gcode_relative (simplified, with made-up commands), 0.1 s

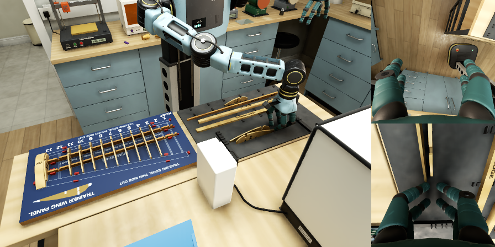R 574 12 882, 1 0 -100, -97 23 -1, 11, tips 19 -14 131, 19 14 131, -19 14 131, -19 -13 131. L 303 507 1110, 0 0 -100, 0 -100 0, 112, tips 19 66 131, 19 -66 131, -19 -66 131, -19 66 131. Base. Camera 946 -637 1482, -64 40 -66, 55 83 -3

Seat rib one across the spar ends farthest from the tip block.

T1 G91 G1 X-0.7 Y-3.5 Z0.0
